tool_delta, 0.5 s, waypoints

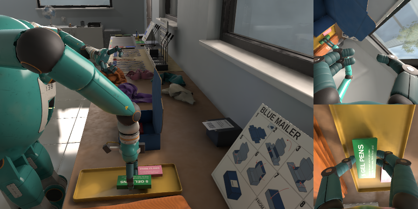R -85 542 683, -1 100 -1, -4 0 100, 45, tips 0 -31 145, 12 31 147, -12 31 147. L -177 270 1179, 77 8 -63, 45 -77 46, 46, tips 0 32 130, 12 -31 131, -12 -31 131. Base. Camera 576, 0 38 93, 100 0 0

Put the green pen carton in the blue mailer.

R479536449500500429485t500513497i500489498m500490498 L500500500500500500499t500500500i500500500m500500500
